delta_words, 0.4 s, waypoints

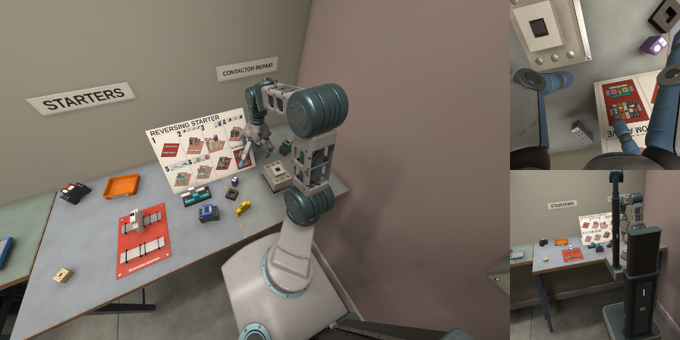R 6 558 570, -1 100 0, -85 -1 53, 89, tips 0 -54 157, 124 0 138, 0 55 157, -124 0 138. Base. Camera 697, 0 78 63, 100 0 0

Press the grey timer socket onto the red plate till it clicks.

R right 65 down 24 away 99 ccw 15 tipright 1 close 1t500500500i499500500m500500500r500500500 B500500500
